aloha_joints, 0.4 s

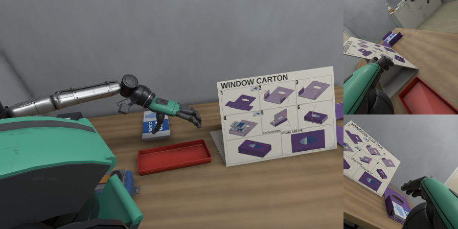R joints 3 64 -2 108 128 -34 -68, 518 -251 145, 46 49 -74, 50 55 67, 96, tips 15 -12 123, 21 106 124, 4 106 125, -12 106 122, -28 103 103. L joints 97 111 -100 113 133 -54 -67, 369 400 129, 13 -20 -97, -63 74 -23, 96, tips 15 36 106, 21 -130 107, 4 -130 108, -13 -131 104, -30 -124 85. Torso joints 250. Base. Head 50 31. Camera 110 69 499, 49 66 -58, 76 -64 -9
[1.701, 1.946, -1.740, 1.965, 2.319, -0.948, -1.161, 1.00, 0.015, 0.036, 0.106, 0.021, -0.130, 0.107, 0.004, -0.130, 0.108, -0.013, -0.131, 0.104, -0.030, -0.124, 0.085, 0.060, 1.109, -0.031, 1.881, 2.233, -0.587, -1.180, 1.00, 0.015, -0.012, 0.123, 0.021, 0.106, 0.124, 0.004, 0.106, 0.125, -0.012, 0.106, 0.122, -0.028, 0.103, 0.103, 0.250, 0.000, 0.000, 0.000, 0.871, 0.541]

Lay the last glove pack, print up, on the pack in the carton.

[1.660, 1.834, -1.734, 1.592, 2.332, -1.067, -1.239, 1.00, 0.016, 0.036, 0.107, 0.021, -0.130, 0.107, 0.004, -0.130, 0.108, -0.013, -0.131, 0.104, -0.030, -0.125, 0.083, 0.060, 1.109, -0.032, 1.881, 2.233, -0.587, -1.180, 1.00, 0.015, -0.012, 0.123, 0.021, 0.106, 0.125, 0.004, 0.107, 0.125, -0.012, 0.106, 0.122, -0.028, 0.104, 0.102, 0.250, 0.000, 0.000, 0.000, 0.871, 0.541]
